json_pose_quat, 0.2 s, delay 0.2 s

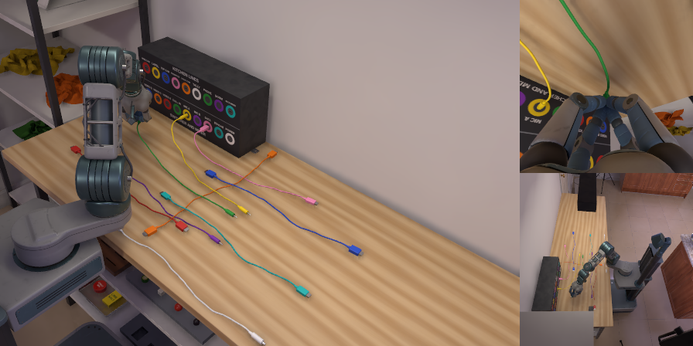R 590 278 93, 35 34 -87, -5 94 35, 5, tips 0 -14 159, 12 0 159, 0 11 158, -8 0 158. Base. Camera -324 -940 1026, 63 48 -62, 64 -77 5
{"arm": {"position": [0.590, 0.278, 0.093], "rotation": [0.178, 0.005, 0.968, 0.178], "gripper": 0.005, "thumb": [0.000, -0.014, 0.159], "index": [0.012, 0.000, 0.159], "middle": [0.000, 0.011, 0.158], "ring": [-0.008, 0.000, 0.158]}, "base": [0.000, 0.000, 0.000]}

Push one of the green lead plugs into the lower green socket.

{"arm": {"position": [0.615, 0.270, 0.091], "rotation": [0.200, 0.148, 0.958, 0.146], "gripper": 0.000, "thumb": [0.000, -0.002, 0.153], "index": [-0.005, 0.000, 0.150], "middle": [0.000, -0.003, 0.150], "ring": [0.005, 0.000, 0.150]}}
